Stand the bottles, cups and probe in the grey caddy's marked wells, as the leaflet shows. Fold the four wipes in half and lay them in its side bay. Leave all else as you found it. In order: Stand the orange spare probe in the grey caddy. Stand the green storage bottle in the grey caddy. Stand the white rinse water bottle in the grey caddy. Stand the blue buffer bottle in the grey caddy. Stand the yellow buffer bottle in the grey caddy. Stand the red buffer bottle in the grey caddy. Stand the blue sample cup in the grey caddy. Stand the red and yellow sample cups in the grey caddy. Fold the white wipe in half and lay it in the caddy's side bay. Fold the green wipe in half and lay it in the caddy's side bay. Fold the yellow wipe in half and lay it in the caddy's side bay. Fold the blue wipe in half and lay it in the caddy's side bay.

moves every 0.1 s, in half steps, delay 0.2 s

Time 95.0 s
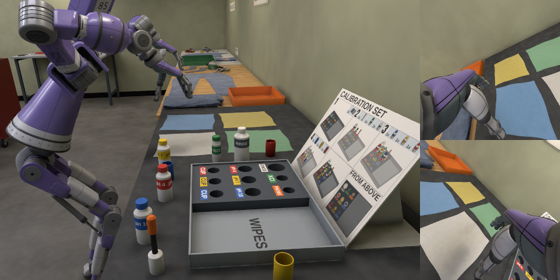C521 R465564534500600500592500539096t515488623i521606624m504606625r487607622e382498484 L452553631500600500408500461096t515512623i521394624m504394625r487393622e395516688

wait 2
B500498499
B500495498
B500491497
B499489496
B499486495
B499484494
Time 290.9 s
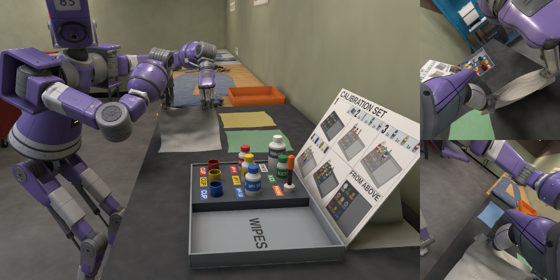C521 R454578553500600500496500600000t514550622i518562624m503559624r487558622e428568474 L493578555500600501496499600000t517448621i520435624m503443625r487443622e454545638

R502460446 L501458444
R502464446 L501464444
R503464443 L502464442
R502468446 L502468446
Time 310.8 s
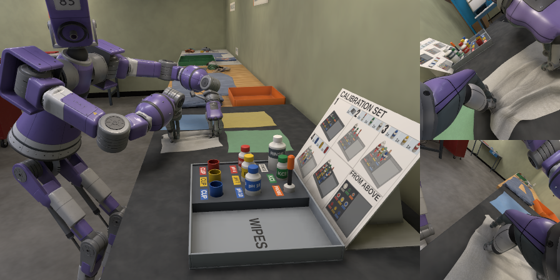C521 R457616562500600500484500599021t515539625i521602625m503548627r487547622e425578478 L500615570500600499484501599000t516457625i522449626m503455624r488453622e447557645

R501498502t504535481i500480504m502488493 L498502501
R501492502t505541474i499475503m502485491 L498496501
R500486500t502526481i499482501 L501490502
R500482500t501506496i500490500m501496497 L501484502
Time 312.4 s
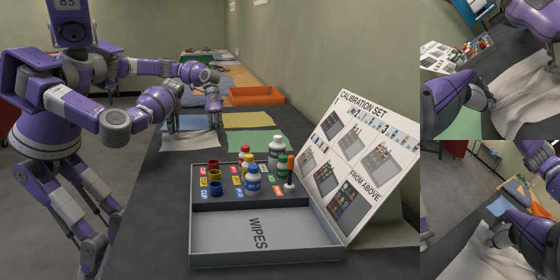C521 R457607562500600500484500599006t517548624i521592626m505547624r487556622e427575478 L500607570500600499484501599000t516457624i522449626m503455624r488453622e447554646

Ri500496500
Ri500496500
Ri500496500
Ri500496500
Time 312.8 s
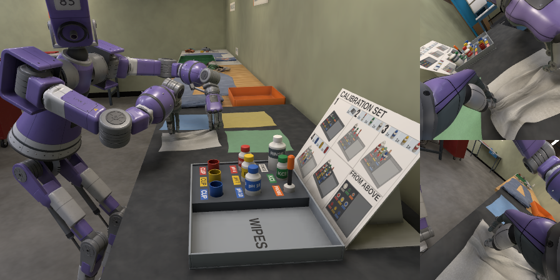C521 R457607562500600500484500599006t517546624i521586626m504548625r487551622e427575478 L500607570500600499484501599000t516457624i522449626m503455624r488453622e447554646

Ri500496500
Ri500495500
Ri500495500
Ri500495500
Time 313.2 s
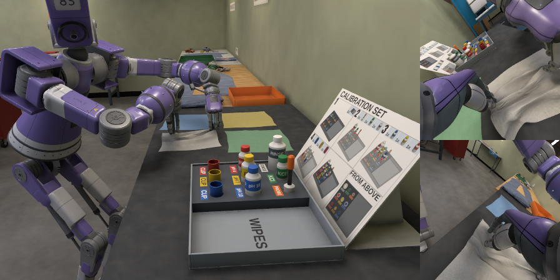C521 R457607562500600500484500599004t517546624i521582626m504548625r487551622e427575478 L500607570500600499484501599000t516457624i522449626m503455624r488453622e447554646

Ri500494500
Rt498487500i500484500m500512501r500508499
R498504501t498482500i500491500m499521503r501511499
R497508502t499479500i500501500m500521501r501515500
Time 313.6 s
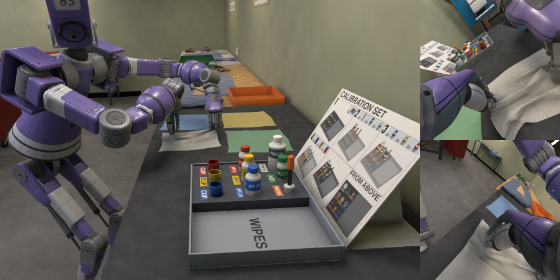C521 R457607562500600500484500599001t517546624i521575626m504548625r487551622e427575478 L500607570500600499484501599000t516457624i522449626m503455624r488453622e447554646

R492512503t500481500i500511500m500515499r500515501
R492510503t500488500m500509499r500512501
R492512503r499510500
R494512502m500503500
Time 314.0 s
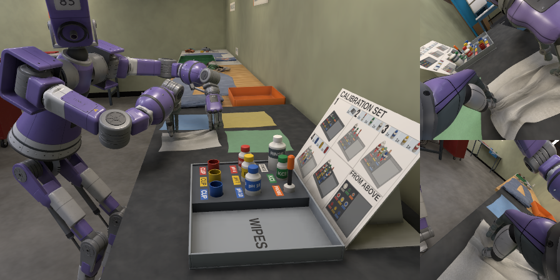C521 R457609563500600500484500599032t515524625i521571626m504571626r488567622e427575478 L500607570500600499484501599000t516457624i522449626m503455624r488453622e447554646

R494512502
R495512504r500501500
R497510502
R497508502
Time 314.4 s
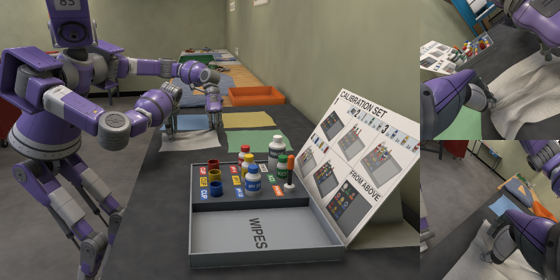C521 R455611563500600500484500599043t515518624i521576626m504576626r487577622e426577478 L500607570500600499484501599000t516457624i522449626m503455624r488453622e447554646

R497508500
R499508498
R500508500
R500508500
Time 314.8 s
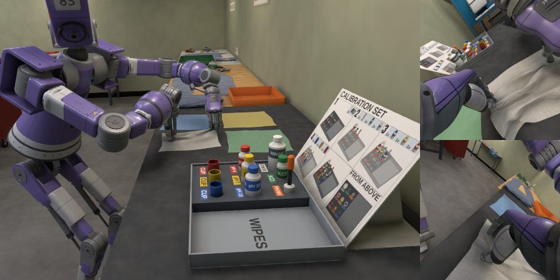C521 R454613564500600500484500599044t515517624i521576626m504576626r487577622e425578478 L500607570500600499484501599000t516457624i522449626m503455624r488453622e447554646

R500508500
R500508500
R500506500
R500506500
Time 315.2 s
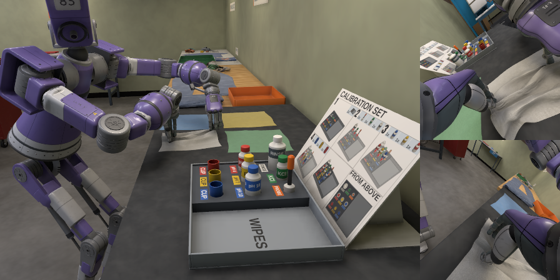C521 R454614564500600500484500599044t515517624i521576626m504576626r487577622e425579478 L500607570500600499484501599000t516457624i522449626m503455624r488453622e447554646

R500506500
R500506500
hold
hold
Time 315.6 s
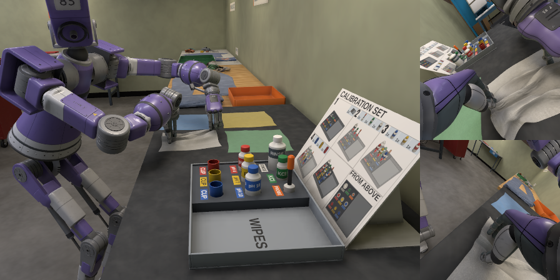C521 R454616564500600500484500599044t515517624i521576626m504576626r487577622e425579478 L500607570500600499484501599000t516457624i522449626m503455624r488453622e447554646

R500504500i500500499
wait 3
Rt500501500m500499500r500499500
Rt500505500i500496501m500495500r500495500
hold
Ri500496500m500495500r500495500
Rt500505500i500494500m500495500r500495500
